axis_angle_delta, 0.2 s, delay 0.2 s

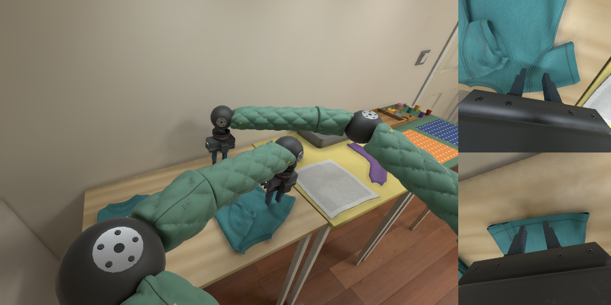R 951 -82 882, 2 8 -100, -26 -96 -9, 33. L 662 -93 885, 2 8 -100, -26 -96 -9, 33. Base. Camera 384 352 1464, 61 -52 -60, -65 -76 1

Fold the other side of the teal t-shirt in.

right position: -0.7 -2.7 0.9; rotation: -0.97 0.26 -0.01 0.7
left position: -0.6 -2.5 0.9; rotation: -0.96 0.29 -0.01 0.7
base: 0.0 0.0 0.0
